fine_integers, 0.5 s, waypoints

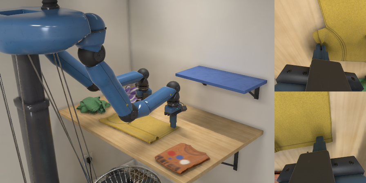R 570 -225 24, 0 0 -100, 100 6 0, 0. L 624 72 28, 0 0 -100, -90 44 0, 4. Base. Camera -617 -1297 815, 62 71 -34, 75 -67 -4
57014,-22486,2375,21533,22835,1,0,62366,7230,2840,-16540,26681,-6,384,0,0,0

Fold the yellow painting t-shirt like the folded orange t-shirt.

56882,-22444,2837,21540,22841,-9,126,62188,7249,3528,-16641,26615,1,0,4,4,1
